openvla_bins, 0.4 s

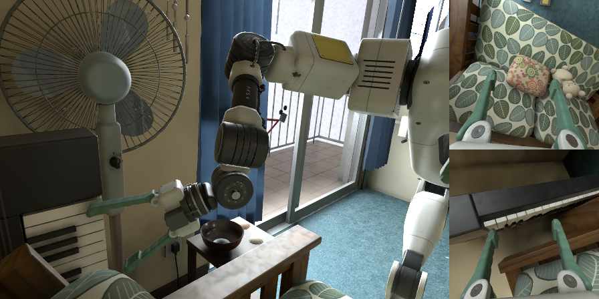R -214 170 599, -91 41 -2, 38 86 35, 124. L 372 49 405, -4 95 31, 82 21 -53, 124. Camera 1089, 4 -95 -31

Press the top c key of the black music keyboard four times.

121 125 136 128 128 128 255 129 128 127 128 128 128 255
